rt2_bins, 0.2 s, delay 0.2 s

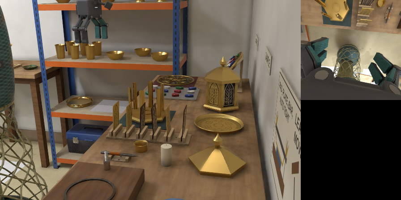R 578 115 337, 1 0 -100, 0 -100 0, 112. Base. Camera 1294 -882 502, -41 85 -31, 90 43 -2

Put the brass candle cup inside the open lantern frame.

0 128 128 128 128 128 128 0 162 128 132
